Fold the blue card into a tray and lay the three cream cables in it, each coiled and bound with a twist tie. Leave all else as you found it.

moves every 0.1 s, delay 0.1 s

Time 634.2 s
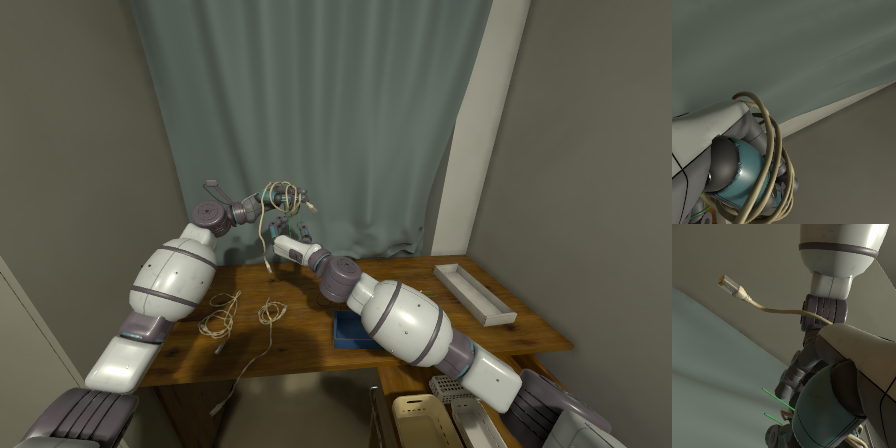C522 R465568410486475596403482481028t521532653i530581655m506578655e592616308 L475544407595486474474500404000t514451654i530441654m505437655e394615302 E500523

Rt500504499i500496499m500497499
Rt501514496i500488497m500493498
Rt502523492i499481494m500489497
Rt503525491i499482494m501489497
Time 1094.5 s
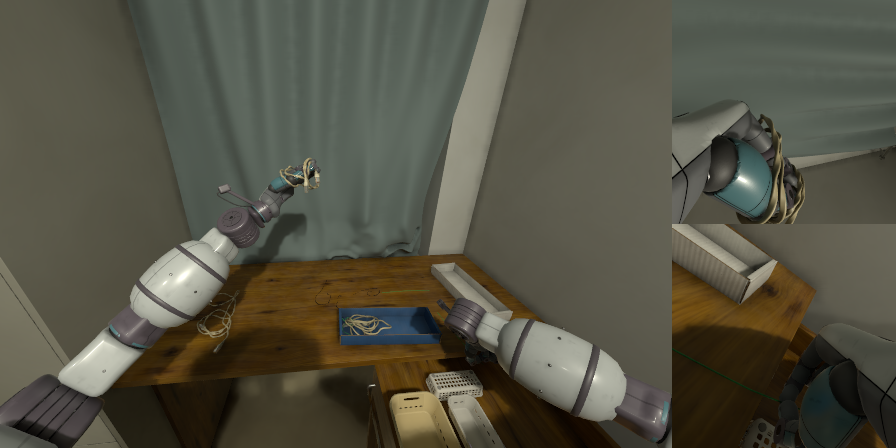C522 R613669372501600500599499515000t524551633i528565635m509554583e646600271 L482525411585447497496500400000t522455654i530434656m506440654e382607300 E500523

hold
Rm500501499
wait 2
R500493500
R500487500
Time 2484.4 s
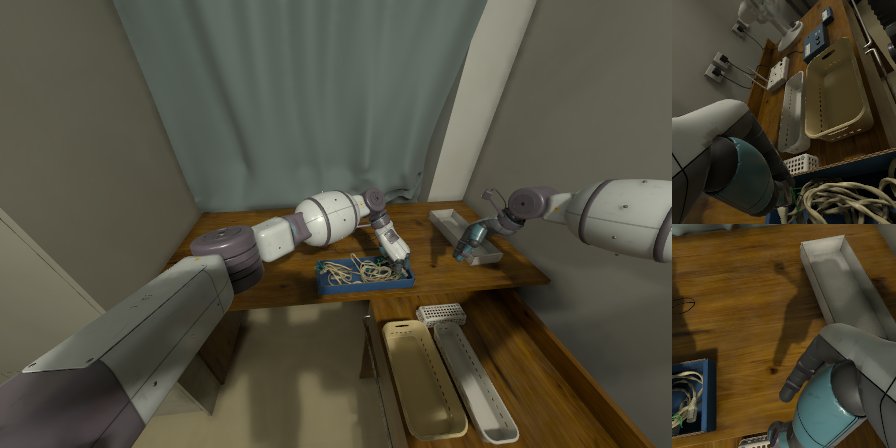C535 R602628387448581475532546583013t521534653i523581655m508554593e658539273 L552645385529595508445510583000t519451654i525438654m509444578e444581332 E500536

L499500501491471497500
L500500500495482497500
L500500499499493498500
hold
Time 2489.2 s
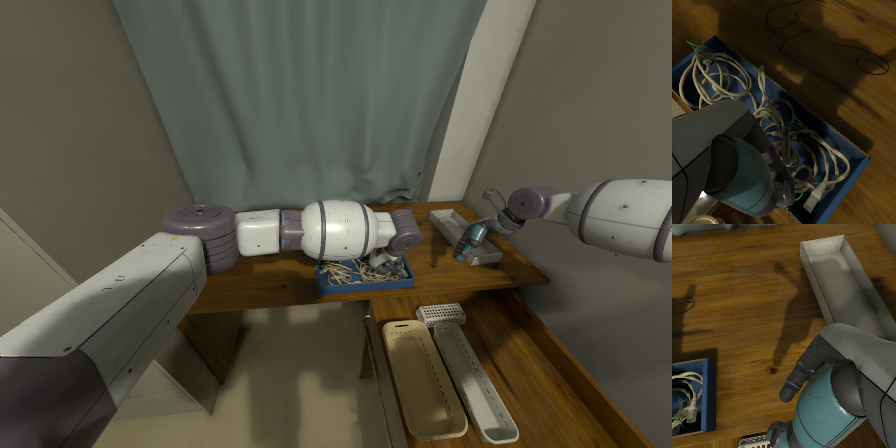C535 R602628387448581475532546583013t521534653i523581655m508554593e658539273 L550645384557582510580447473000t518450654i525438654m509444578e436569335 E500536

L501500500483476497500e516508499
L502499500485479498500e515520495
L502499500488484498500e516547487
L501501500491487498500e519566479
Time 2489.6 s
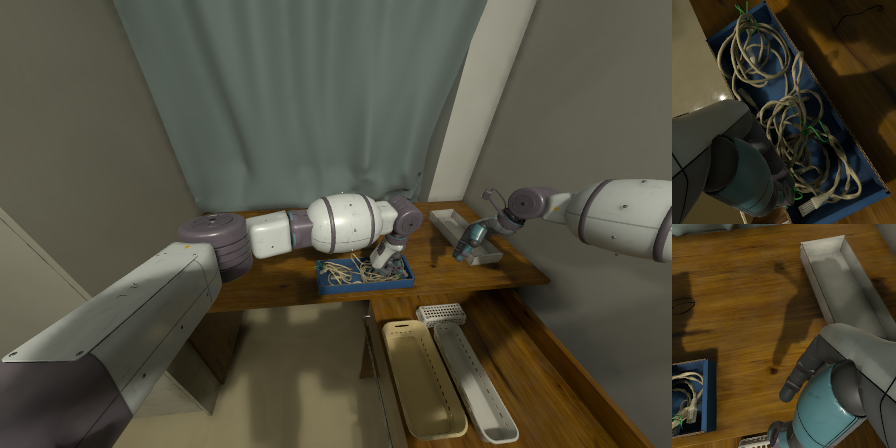C535 R602628387448581475532546583013t521534653i523581655m508554593e658539274 L551645384557582510580442514000t518450654i525438654m509444578e442575334 E500536

L499501501492488499500e525565474
L499500501494489499500e527551475
L499502500496494500500
L500502500499498500500e507511494
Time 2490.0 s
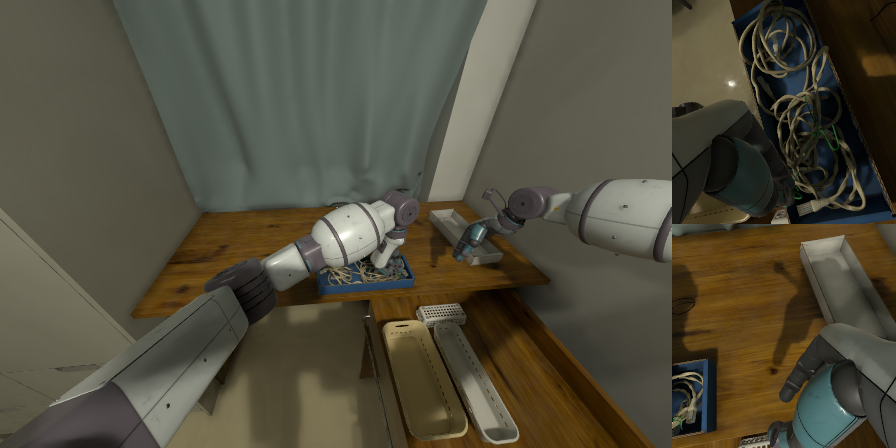C535 R602628387448581475532546583013t521534653i523581655m508554593e658539273 L551645384557582509576444534000t518450654i525438654m509444578e452599324 E500536

hold
hold
hold
hold
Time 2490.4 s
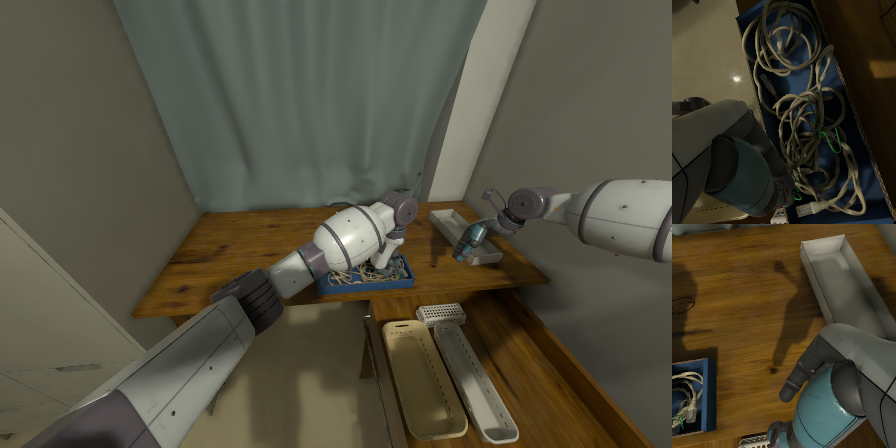C535 R602628387448581475532546583013t521534653i523581655m508554593e658539273 L551645384557582509574444538000t518450654i525438654m509444578e454602323 E500536

L500501500501500500500
L500502499503503501500
L500504499504506501500
L500505499505508501500
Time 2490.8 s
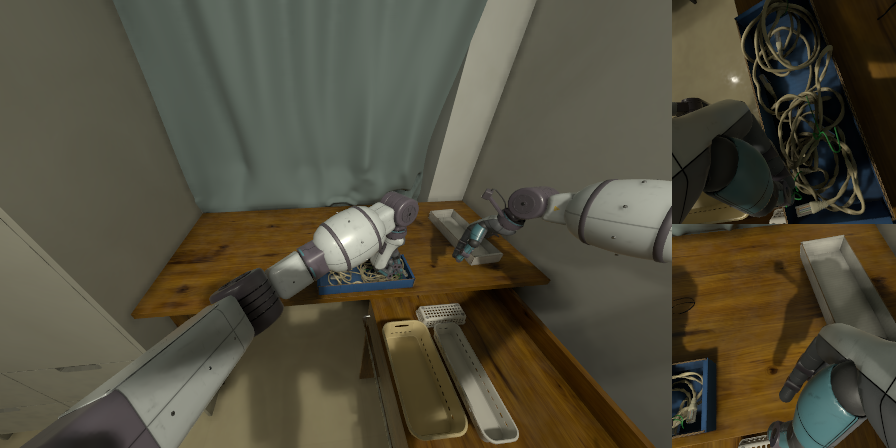C535 R602628387448581475532546583013t521534653i523581655m508554593e658539274 L551645384557582510574444537000t518450654i525438654m509444578e453602323 E500536

L500506499506508501500
L500506499506508501500
L500505499505507501500
L500503499503504500500t505483493i502511495m500501503
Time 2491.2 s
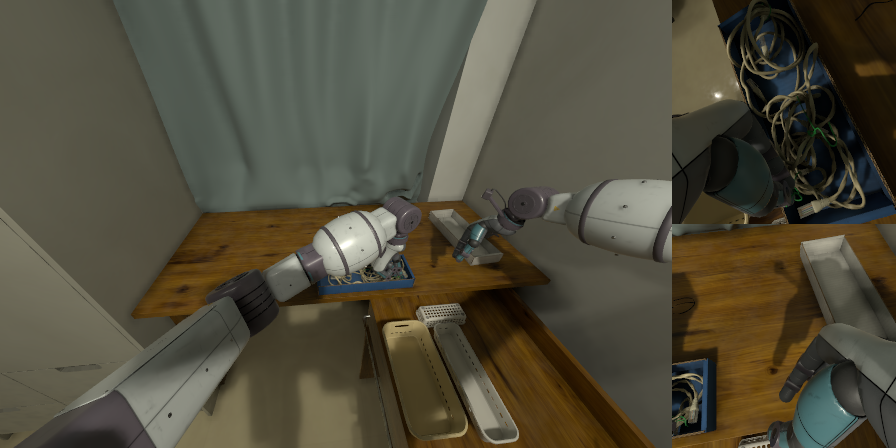C535 R602628387448581475532546583013t521534653i523581655m508554593e658539274 L551648383556582510579443522000t518450654i525438654m509444578e451603323 E500536

Lt504500498i499493500m500502509
Lt503513500i498483501m500501509
Lt503515500i498481501m500500508
Lt502515500i498482500m500500507
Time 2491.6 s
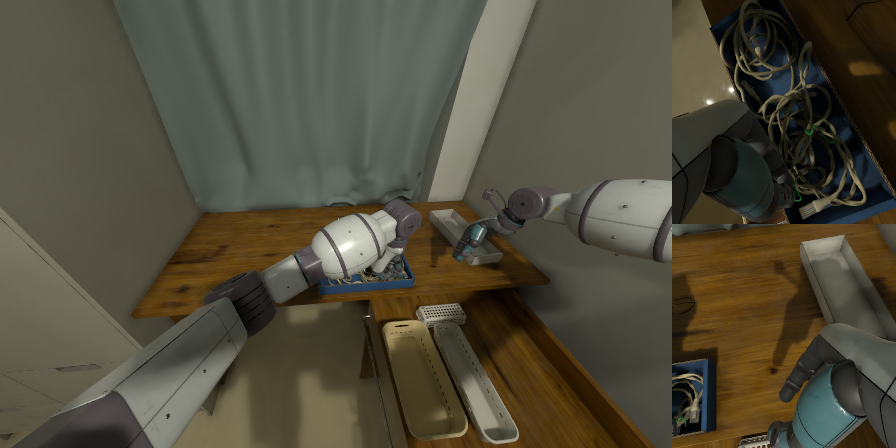C535 R602628387448581475532546583013t521534653i523581655m508554593e658539274 L551649383557582510580442518000t520452653i525433654m509446586e450603323 E500536

Lt500506500m500501504
Lt500501500i499493500m500500503
hold
hold
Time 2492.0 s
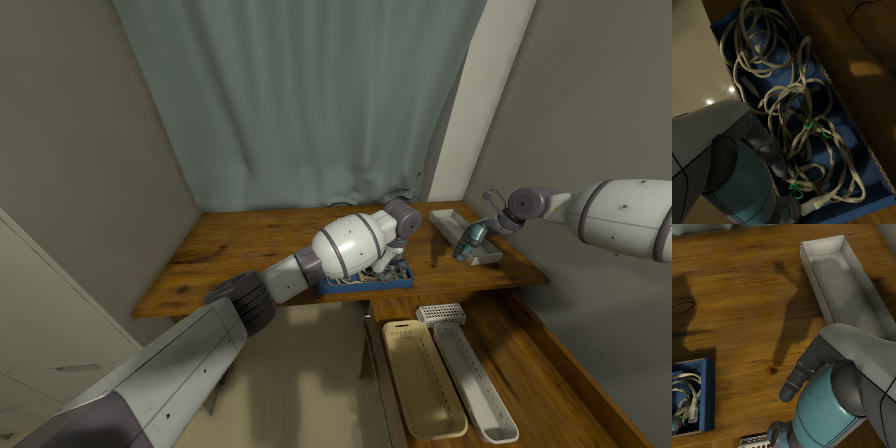C535 R602628387448581475532546583013t521534653i523581655m508554593e658539274 L551649383557582510580443518014t522465653i523416654m509446592e450603323 E500536

Li499500500
Li500501500
Li500502501
Li500502501
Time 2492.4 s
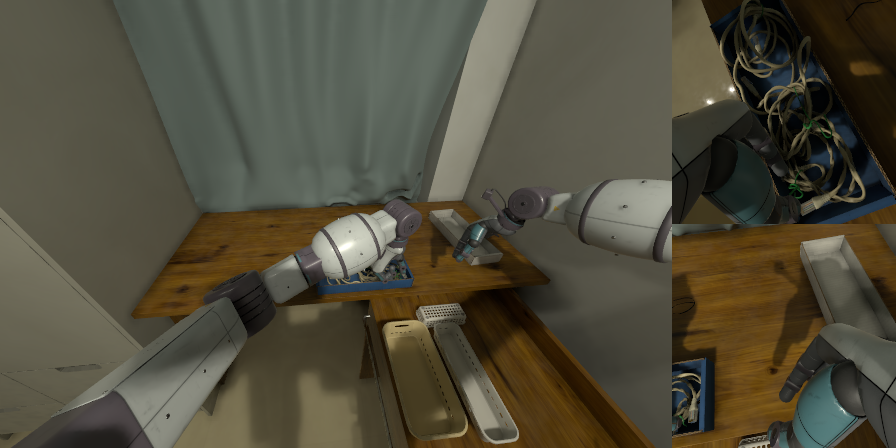C535 R602628387448581475532546583013t521534653i523581655m508554593e658539274 L551649383557582510580443518014t522465653i523415654m509446592e450603323 E500536

Li500503501
hold
hold
Li500501499
L499499500500501500500
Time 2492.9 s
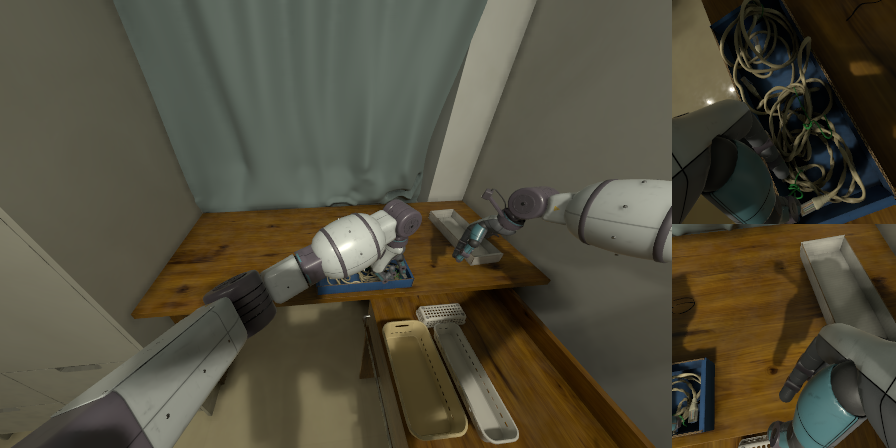C535 R602628387448581475532546583013t521534653i523581655m508554593e658539274 L551649383557582510580443518012t522465653i523419656m509446592e450603323 E500536

L497496500501502500500
L494492499503504501500
L492490499504505501500
L492489499504505501500
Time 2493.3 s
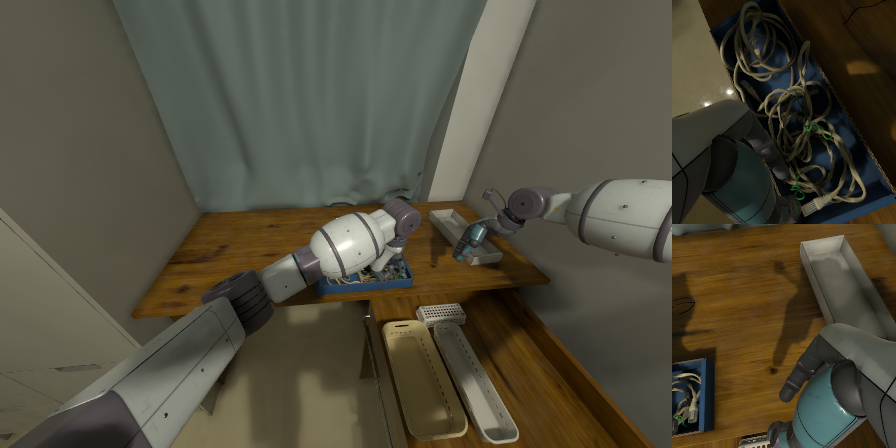C535 R602628387448581475532546583013t521534653i523581655m508554593e658539273 L550647383557582510581443514011t522465653i523420655m509446593e448603323 E500536

L493489499503505500500
L493489499503505500500
L492490499504506501500e487493503
L492490499504506501500i500499501e487492504
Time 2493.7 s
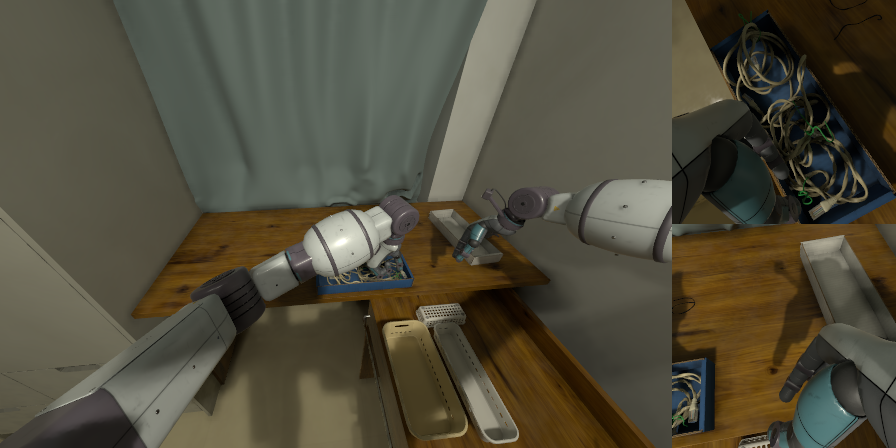C535 R602628387448581475532546583013t521534653i523581655m508554593e658539274 L547643383557582510582443507011t522465653i523420655m509446593e443602324 E500536

L493490499505508501500
L493492499507511501500
L494491500510514502500
L494492500512517502500
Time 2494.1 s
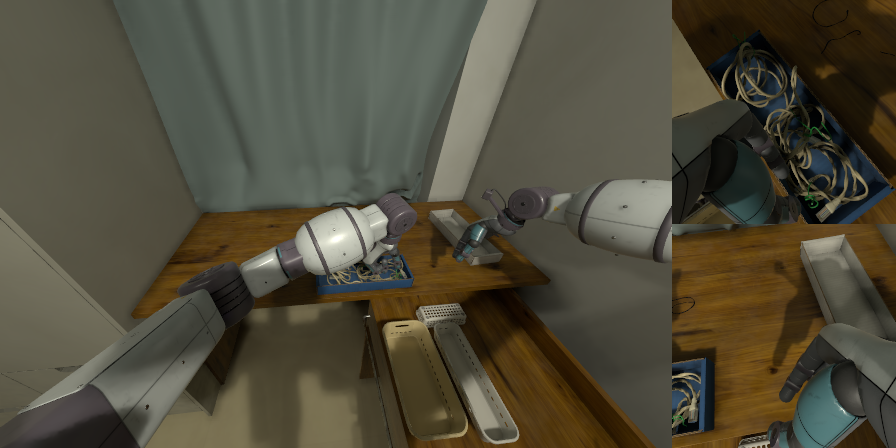C535 R602628387448581475532546583013t521534653i523581655m508554593e658539273 L544639382557582510582444494012t522465653i523419655m509446593e437599325 E500536

L495493499514520502500
R499501500500500499500 L494494500515522502500i500501499e472489501
R495501500500500498500 L494494501515523503500
R491501500500500497500 L493495504515523503500
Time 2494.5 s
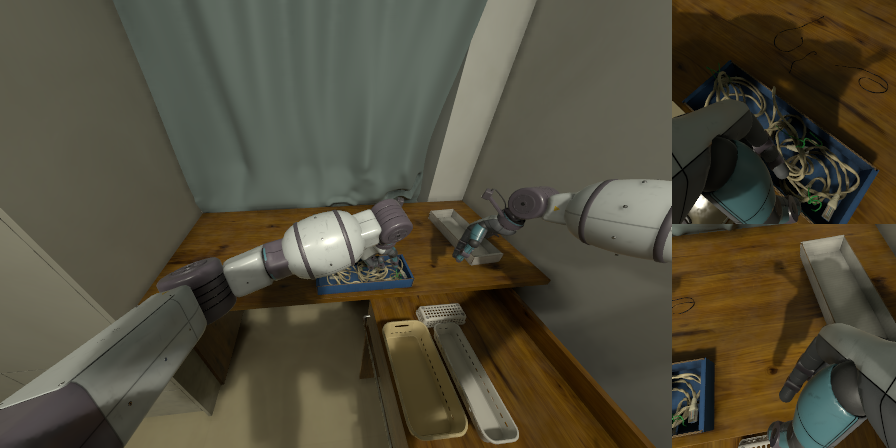C535 R602628387448581475532546583013t521534653i523581655m508554593e658539274 L542636382556582510578450463012t522465653i523419655m509446593e427595325 E500536

R487503499501500495500e495493508 L492498505514523502500
R482504499501500493500 L491499507513523502500
R476504500501500491500 L490498510512522502500
R472507499500500489500 L489501511511521503500e473491496
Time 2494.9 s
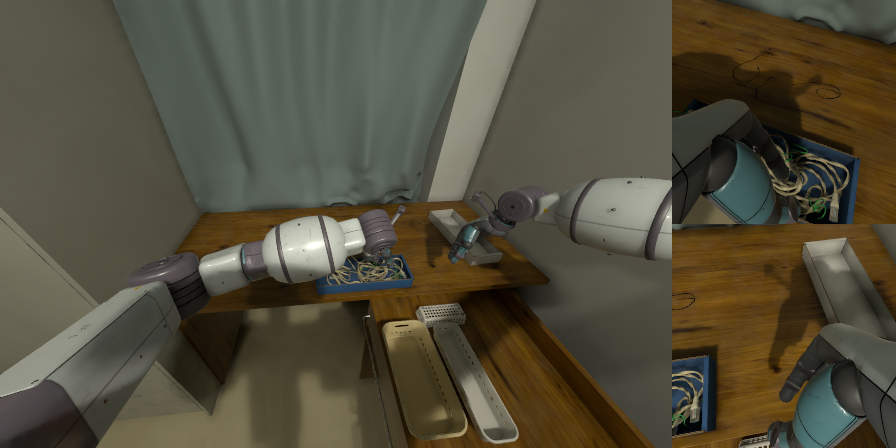C535 R598629386452584475534544583013t521534653i523582655m508554593e656536276 L539635384556583508562465430011t522465653i523420654m509446593e416591324 E500536

R470507499501499488500 L489501513511521502500e473490496
R469507499501499487500 L489501514511521502500e474490495
R468508498501500487500 L488501514511521502500e476491494
R467507498501500488500 L489501514511521503500e478490494
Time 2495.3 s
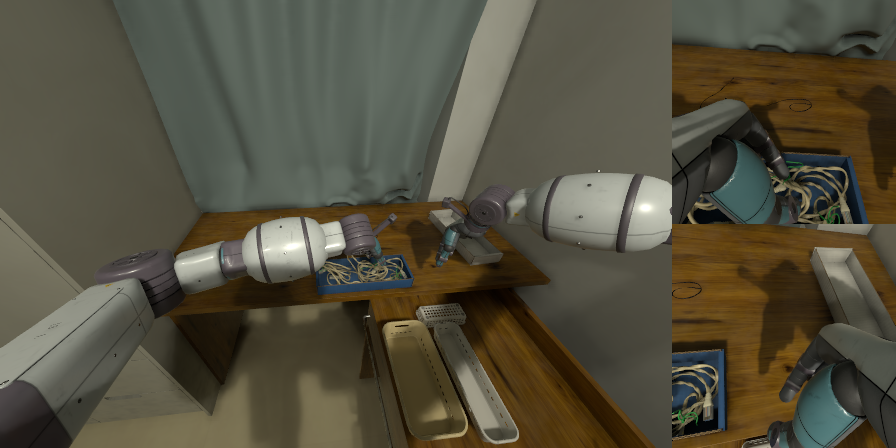C535 R585632386468592476541536584013t521534653i523582655m508554593e650533285 L534635388553584504534483408011t522465653i523420654m509446593e405587322 E500536

R468507498501500488500 L488501514510521503500e480490495
R470507499501500488500 L489501513509519502500e482491495
R481506499e484501518 L493501509506512501500e488495497
R493501500500500497500e495504506 Le495498498
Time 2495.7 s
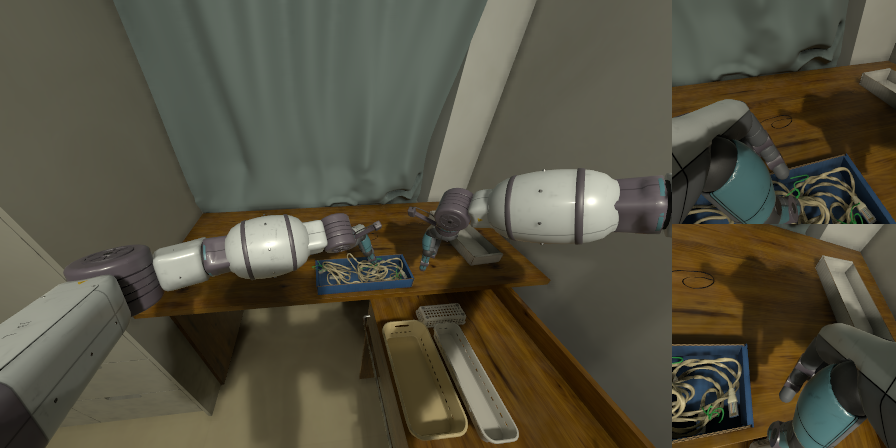C535 R574635386483596477546528584013t521534653i523581655m508554593e641529297 L530635393550587501508496400011t522465653i523420654m509446593e397583321 E500536

hold
hold
hold
hold
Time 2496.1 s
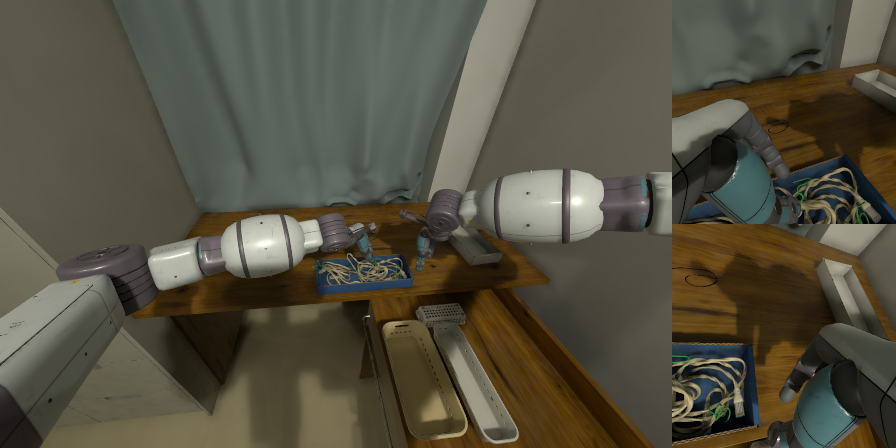C535 R571636386487597478548526584013t521534653i523581655m508554593e639530299 L528635395550587501501500400011t522465653i523420654m509446593e396582321 E500536

R497500501
L499500501
R499501500 L500500500
hold
